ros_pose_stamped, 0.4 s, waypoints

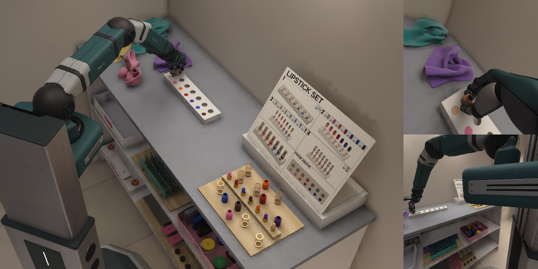R 786 -64 43, 5 11 -99, 96 -27 2, 17, tips 15 30 125, 24 63 125, 6 61 125. Base. Camera -798 -753 1401, 66 24 -71, 35 -94 1
pose: {position: {x: 0.7858, y: -0.0637, z: 0.0431}, orientation: {x: -0.796, y: -0.602, z: -0.055, w: 0.031}}
gripper: {position: 0.0174}
thumb: {thumb_x: 0.0152, thumb_y: 0.0297, thumb_z: 0.1245}
index: {index_x: 0.0237, index_y: 0.0627, index_z: 0.1252}
middle: {middle_x: 0.0059, middle_y: 0.0614, middle_z: 0.1247}
base: {forward: 0.0000, left: 0.0000, turn_left: 0.000}

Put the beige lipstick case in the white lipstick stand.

pose: {position: {x: 0.7825, y: -0.0661, z: 0.0642}, orientation: {x: -0.797, y: -0.601, z: -0.053, w: 0.034}}
gripper: {position: 0.0251}
thumb: {thumb_x: 0.0151, thumb_y: 0.0262, thumb_z: 0.1245}
index: {index_x: 0.0237, index_y: 0.0673, index_z: 0.1251}
middle: {middle_x: 0.0059, middle_y: 0.0660, middle_z: 0.1247}
base: {forward: -0.0004, left: 0.0000, turn_left: 0.001}
